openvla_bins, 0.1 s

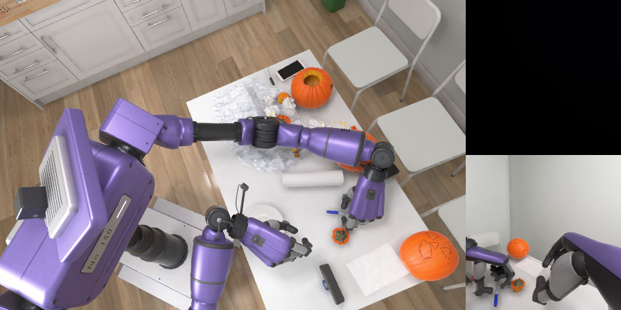R 256 306 1229, 73 11 68, 54 51 -66, 14, tips 29 53 196, 30 111 198, 11 76 130, -18 70 115, -38 68 104. L 485 256 1428, -11 43 89, 15 -88 45, 13, tips 30 -54 196, 30 -111 198, 11 -76 130, -17 -70 115, -38 -68 104. Camera 1489, -17 -39 -91

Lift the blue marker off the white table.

128 128 128 128 128 128 22 128 128 128 128 128 128 128 128 128 128 128 128 128 128 128 129 129 129 128 128 128 20 128 128 128 128 128 128 128 128 128 128 128 128 128 128 128
